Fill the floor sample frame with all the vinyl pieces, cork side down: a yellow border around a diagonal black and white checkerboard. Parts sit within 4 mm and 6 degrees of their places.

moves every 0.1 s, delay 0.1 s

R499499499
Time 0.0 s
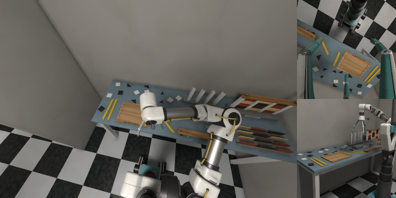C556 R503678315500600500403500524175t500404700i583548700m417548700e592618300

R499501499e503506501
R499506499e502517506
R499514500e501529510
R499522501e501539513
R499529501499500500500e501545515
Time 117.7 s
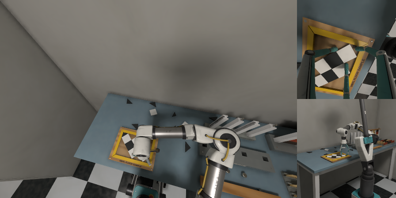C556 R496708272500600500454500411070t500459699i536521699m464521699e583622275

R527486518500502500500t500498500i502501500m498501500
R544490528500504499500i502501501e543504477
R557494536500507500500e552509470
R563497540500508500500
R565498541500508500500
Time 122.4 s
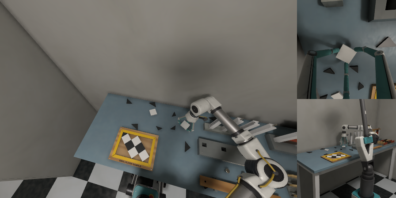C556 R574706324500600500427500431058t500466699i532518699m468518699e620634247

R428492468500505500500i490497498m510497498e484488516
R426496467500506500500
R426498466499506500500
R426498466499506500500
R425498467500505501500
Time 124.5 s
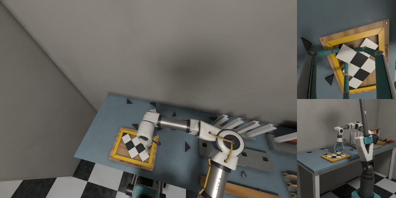C556 R500708291500600500415500447058t500467699i532518699m468518699e586622274

R499505499
R499504499
R499503499t500503500m511497498
R499502499
R499502499
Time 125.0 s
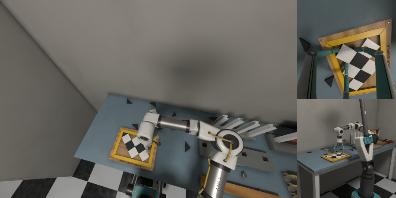C556 R500710291500600500415500447058t500467699i532518699m468518699e586623274

R499502499m510497498
R499503499i492498499m508498499
R499501500t500501500i497499500m503499500
R499499500t500499500i501500500m499500500
Rt500498500i501500500m499501500
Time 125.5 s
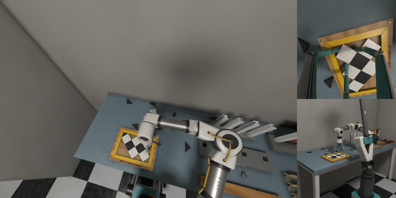C556 R500711291500600500415500447061t500466699i533519700m466519700e586624275

Rt500498500i501501500m499501500
Rt500497500i502501500m498501500
Rt500497500i502502500m498501500
Rt500496500
R499499499m500501500
R499495499
R499487499
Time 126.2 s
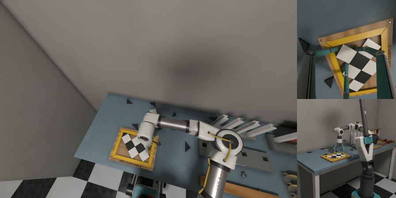C556 R500710291500600500415500447068t500460699i535520700m465520699e586624274

R503483503
R510483510
R522487523t500505500i495497500m505497500
R535490537500501500500t500511500i490494500m510494500
R546494547t500512500i490494500m510494500
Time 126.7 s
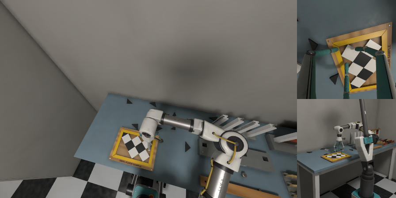C556 R506704298500600500415500447057t500466699i530518700m470518700e591623272

R552497551500502500500t500511500i489494500m510494500
R553498553500502500500t500503500i495497499m505497499e524511488
R553498553t500501500i499499500m501499500e519509490
R553499553501502499500t500501500i499499500m501499500
R553499553501502499500t500506499i493496499m507496499
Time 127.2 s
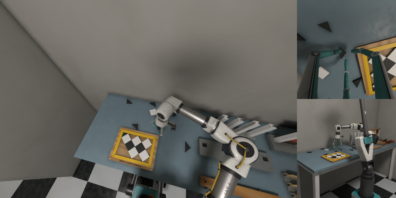C556 R526704318499600499414499449038t500474699i522512699m478513699e599626267

R553500553501502499500t500502500i498499500m501499500
R553500553501502499500t500502499i497499499m503498499
R550502550t500499501i502501501m498501501
R545504545501502499500
R536506536i502501501
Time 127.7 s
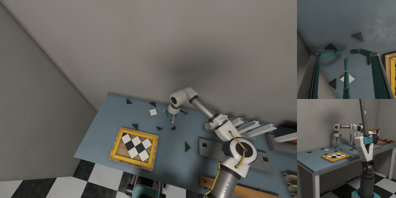C556 R549704340500600499413499451031t500478699i519511699m481511699e601631267

R526506526
R516505516
R508503509
R503501504
hold
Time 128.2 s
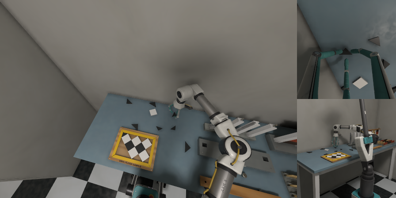C556 R559707350500600500412500452032t500477700i520511700m480511700e599634269

hold
hold
R499504499
R499510500500501500500
R499514499
R499513500
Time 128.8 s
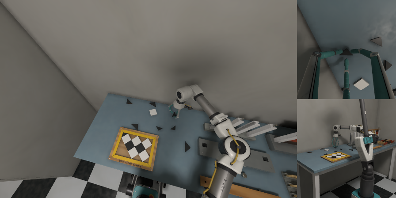C556 R559709350500600500412500453032t500477700i520511700m480511700e599635269

R498509499
R499504499t500504500i497498500m503499500
Rt500506500i495497500m505497500
Rt500506500i495497500
Rt500506500i495497500m505497500
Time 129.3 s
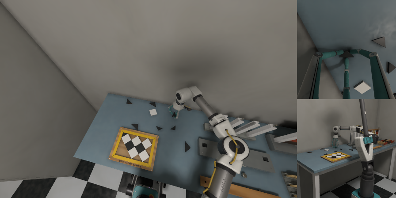C556 R559713350500600500412500453024t500482700i516509700m484509700e599637270

Rt500506500i495497500m505497500
Rt500503499i497498499m503498499
Rt500503498i496498498m504497498
hold
hold
hold
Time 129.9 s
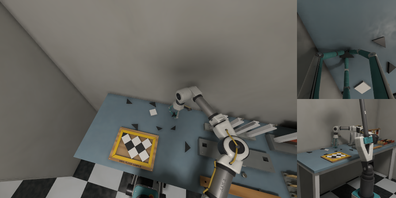C556 R559713350500600500412500453020t500485699i515508700m485509700e599637270

R499491499
R498483498
R493476493500497500500
R485475485499493499500e498486497
R470478470498483498500
R456482455497474497500
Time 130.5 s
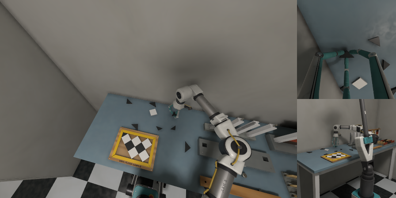C556 R556706347500600500414500449020t500485699i515508700m485508700e599632268

R447488445497468497500
R444494441496465497500
R443498440496465498500
R442499440495464498500e487494507
R443500440494465498500
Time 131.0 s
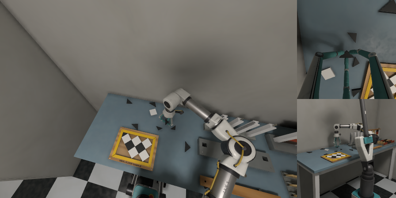C556 R534703325506600497447501415020t500485699i515508700m485508700e597628269

R444501441494465498500
R449504447494468499500
R456506454495472500500
R467508465495479500500
R476508474497485500500
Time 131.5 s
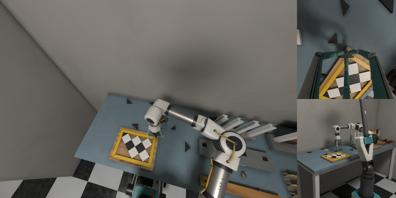C556 R514704302510599494492494401020t500485699i515508700m485508700e588627275

R485506485498492500500
R492503491499496500500
hold
R498500498i496498499m505498499
hold
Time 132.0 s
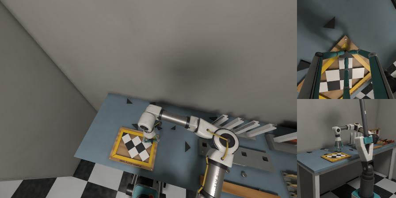C556 R509706297511599492502492400020t500485699i515508700m485508700e585628276

hold
R499499500
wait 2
R500501499500501500500
R500503499
R500505499
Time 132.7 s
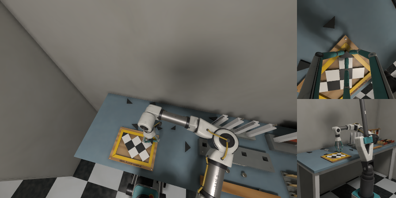C556 R509707297511599492502492400020t500485699i515509700m485509700e585628276

R498504500
R496502501
R495500502
R496500501
R497499500t500501500i498499499m502498499
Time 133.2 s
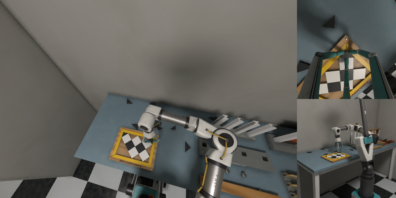C556 R508708297511599492501492400020t500485699i515509700m486509700e585629277

R498498499t500499500i499500500m500499500
Ri501501500m499500500
Rt500498500m498501500
Rt500498500i502501500m498501500
Rt500497500i503501500m498502500
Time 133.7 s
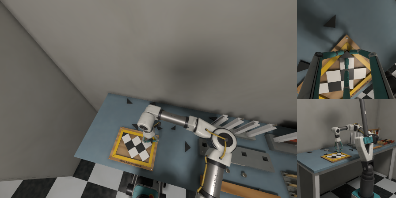C556 R508708297511599492501492400023t500483699i516509700m484510700e584629277

Rt500496500i503501500m497501500
Rm498501500
R500498500t500498500i501501500
R504495502500498500500t500498500
R510491505500496501500m499500499
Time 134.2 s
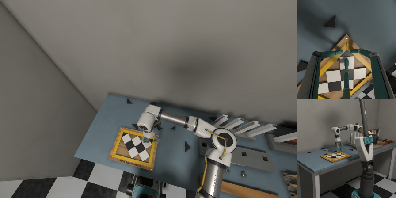C556 R508708297511599492501492400031t500478700i519511700m481511700e584629277

R521489510500492502500
R533489515501488503500
R548492523501483504500e541504477
R561494529502480505500
R569497533502478505500
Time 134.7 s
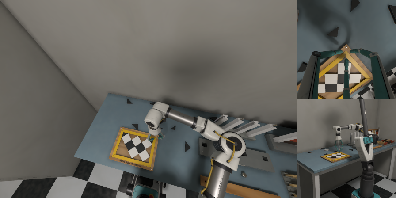C556 R518705302509599494514492401033t500477700i519511700m480511699e594629272

R570500533502477505500
R564503530502478504500
R555505526503481504500
R542506520503485503500
R529506514502489502500
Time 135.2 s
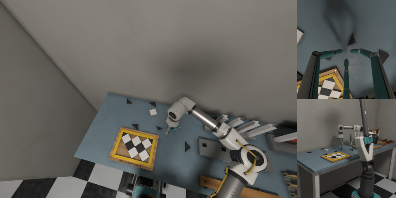C556 R545705316502600498545497411033t500477700i519511700m480511699e611635259

R517505508
R508502504501497500500
hold
hold
hold
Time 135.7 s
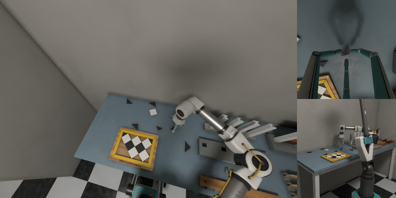C556 R553707320500600500553500416033t500477700i519511700m480511699e615638256

R499505499
R499511499
R500515499
R499513499
R499509499
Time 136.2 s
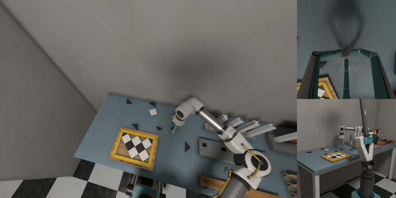C556 R554711320500600500553500416033t500477700i519511700m480511699e615640256

Rt500503500i497498499m502499500
Rt500505500i495497499m504498500
Rt500505500i495497500
Rt500505500i496498500m504498500
Rt500505500i496498500m504498500
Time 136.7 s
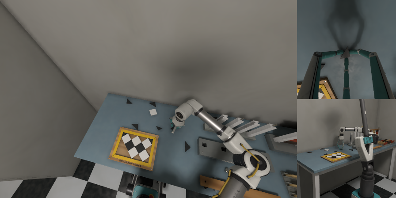C556 R554713320500600500553500415024t500482700i515509699m483510699e616640256

R499499500t500501500i499500500m504498500
Rt500503499i497498499m503498499
Ri496497499
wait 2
R499491499
R498484498e499491499
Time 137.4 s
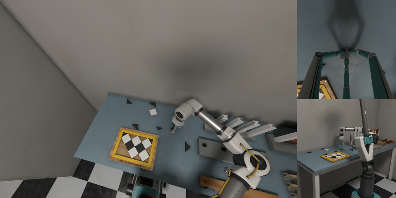C556 R554713320500600500553500415020t500484700i514508700m485509699e615640256

R494477494
R487476487
R474478473499500501500
R462482460497500501500
R453488451496500502500
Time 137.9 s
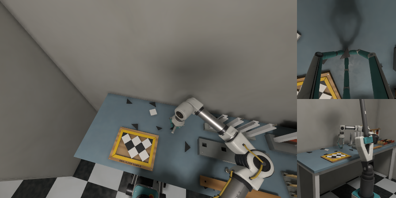C556 R550705317500600500553500415020t500484700i514508700m485509699e615636255

R450493448496500502500
R449497447497500503500e491496508
R449498446497501503500
R449499445496501502500
R449499446496501502500
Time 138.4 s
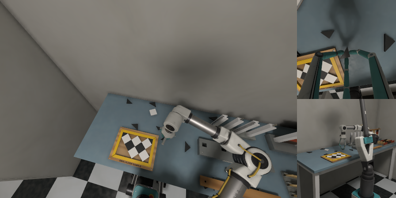C556 R527702293496600496553498415020t500484700i514508700m485509699e610633260

R449501447496500502500
R450502447496500503500e476496519
R455505451496500503500
R461507458
R470508468
